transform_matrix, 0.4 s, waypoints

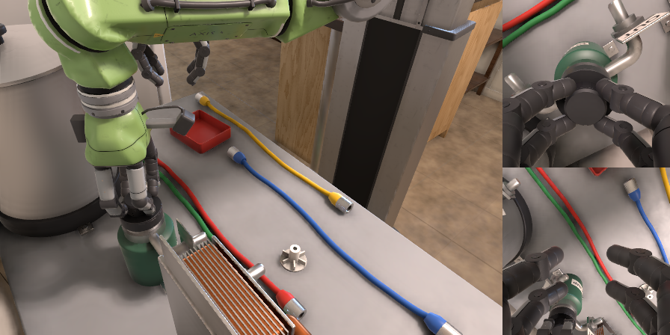R 482 -93 1012, 0 0 -100, -80 60 0, 37, tips 18 -27 147, 18 26 147, -18 26 147, -18 -26 147. L 640 24 915, 0 0 -100, 64 77 0, 16, tips 18 15 146, 18 -17 146, -18 -16 146, -18 15 146. Base. Camera 776 389 1275, -53 -55 -65, -72 69 1
right matrix: -0.596 -0.803 -0.002 0.482 -0.803 0.596 0.000 -0.093 0.001 0.002 -1.000 1.012; gripper: 0.037; thumb: 0.018 -0.027 0.147; index: 0.018 0.026 0.147; middle: -0.018 0.026 0.147; ring: -0.018 -0.026 0.147
left matrix: -0.769 0.639 -0.004 0.640 0.639 0.769 -0.001 0.024 0.002 -0.003 -1.000 0.915; gripper: 0.016; thumb: 0.018 0.015 0.146; index: 0.018 -0.017 0.146; middle: -0.018 -0.016 0.146; ring: -0.018 0.015 0.146
base: 0.000 0.000 0.000

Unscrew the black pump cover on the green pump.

right matrix: -0.596 -0.803 -0.002 0.482 -0.803 0.596 0.000 -0.094 0.001 0.002 -1.000 1.011
left matrix: -0.988 -0.152 -0.003 0.640 -0.152 0.988 -0.002 0.023 0.003 -0.001 -1.000 0.916; gripper: 0.000; thumb: 0.018 0.008 0.144; index: 0.018 -0.011 0.144; middle: -0.018 -0.009 0.143; ring: -0.018 0.009 0.144
